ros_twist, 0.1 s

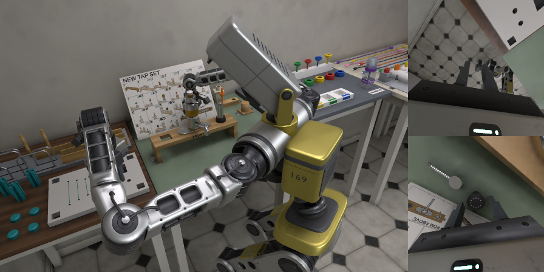R 553 -186 822, 0 0 -100, -29 96 0, 55. L 361 380 980, 0 0 -100, 12 -99 0, 28. Base. Camera -253 674 1535, 54 -62 -56, -78 -61 -8

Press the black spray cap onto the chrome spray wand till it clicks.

right_twist: {linear: {x: 0.001, y: -0.001, z: -0.060}, angular: {x: 0.00, y: 0.00, z: 0.00}}
right_gripper: {position: 0.055}
left_twist: {linear: {x: 0.000, y: 0.000, z: 0.000}, angular: {x: 0.00, y: 0.00, z: 0.00}}
left_gripper: {position: 0.028}
cmd_vel: {linear: {x: 0.000, y: 0.000}, angular: {z: 0.00}}
